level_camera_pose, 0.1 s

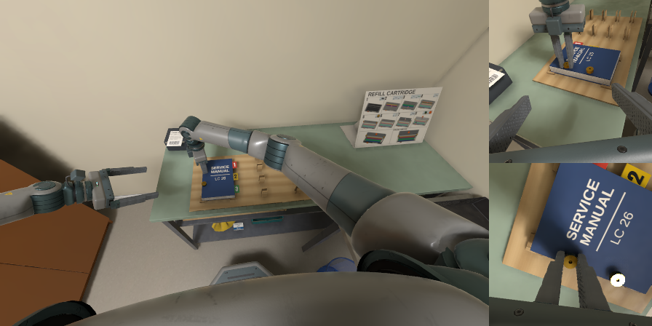R -192 682 475, 0 100 0, 34 0 -94, 20. L -367 570 337, 69 53 50, 59 0 -81, 128. Base. Head -8 53. Camera 736, 0 80 60, 100 0 0
R452670369500600500534500406020 L408643334569553550559500419128 B500500500 E500500

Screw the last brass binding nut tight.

R452671369500600500534500406014
